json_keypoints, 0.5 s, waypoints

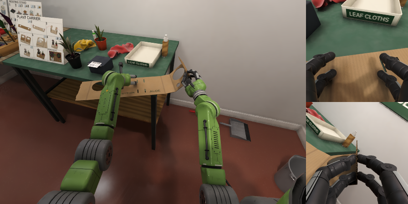R 711 -268 975, 100 1 0, 1 -75 66, 0, tips 19 -6 146, 18 6 147, -18 5 146, -18 -7 146. L 832 72 890, 81 -14 -56, -17 -98 0, 80, tips 18 48 146, 18 -48 147, -18 -48 146, -18 48 146. Base. Head -6 45. Camera 112 -10 1407, 70 -8 -71, -11 -99 0
{"right": {"points": [591.4, -269.6, 974.4, 711.3, -260.7, 968.4, 711.4, -275.8, 981.6], "thumb": [18.6, -5.7, 146.0], "index": [18.4, 6.1, 146.6], "middle": [-18.4, 5.2, 146.0], "ring": [-18.4, -6.6, 145.6]}, "left": {"points": [734.3, 89.6, 957.6, 823.3, 23.1, 890.0, 840.7, 121.5, 890.1], "thumb": [18.5, 48.2, 146.3], "index": [18.4, -47.7, 146.9], "middle": [-18.4, -47.7, 146.4], "ring": [-18.4, 48.5, 146.3]}, "base": [0.0, 0.0, 0.000], "head": [-0.111, 0.792]}

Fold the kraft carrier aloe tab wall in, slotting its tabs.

{"right": {"points": [591.9, -227.7, 1000.1, 711.8, -221.5, 991.3, 711.9, -230.6, 1009.1], "thumb": [18.6, 26.3, 123.9], "index": [18.4, -39.4, 108.9], "middle": [-18.4, -37.9, 111.0], "ring": [-18.4, 35.8, 110.2]}, "left": {"points": [734.5, 89.3, 948.0, 822.5, 22.6, 879.2, 840.1, 121.8, 879.3], "thumb": [18.5, 48.3, 146.8], "index": [18.4, -48.5, 146.9], "middle": [-18.4, -49.2, 146.5], "ring": [-18.4, 53.6, 146.0]}, "base": [0.1, 0.0, 0.000]}
